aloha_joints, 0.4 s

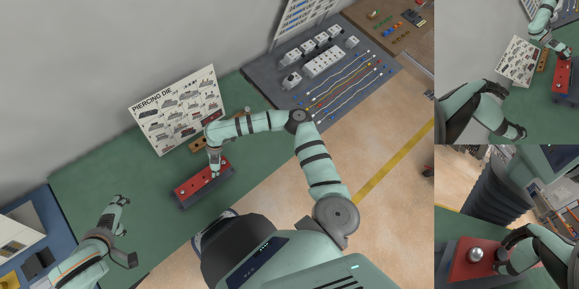R joints 76 48 -87 92 149 -83 -73, 382 -113 987, 0 0 -100, -79 61 0, 33, tips 13 16 105, 20 61 105, 5 62 105. L joints 88 96 -64 133 114 -70 52, 379 223 1229, 0 0 -100, -87 50 0, 66, tips 12 0 104, 20 -79 105, 5 -79 105. Torso joints 356. Base. Camera 244 64 1844, 24 -27 -93, -60 -80 8
[1.527, 1.679, -1.122, 2.319, 1.994, -1.220, 0.909, 0.82, 0.012, 0.000, 0.104, 0.020, -0.079, 0.105, 0.005, -0.079, 0.105, 1.333, 0.843, -1.517, 1.601, 2.595, -1.454, -1.267, 0.40, 0.013, 0.016, 0.105, 0.020, 0.061, 0.105, 0.005, 0.062, 0.105, 0.356, 0.000, 0.000, 0.000]

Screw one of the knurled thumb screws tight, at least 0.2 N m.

[1.530, 1.680, -1.121, 2.321, 1.997, -1.222, 0.912, 0.81, 0.012, 0.000, 0.104, 0.020, -0.079, 0.105, 0.005, -0.079, 0.105, 1.384, 0.726, -1.547, 1.497, 2.690, -1.743, -1.454, 0.40, 0.013, 0.016, 0.105, 0.020, 0.061, 0.105, 0.005, 0.063, 0.105, 0.356, 0.000, 0.000, 0.000]
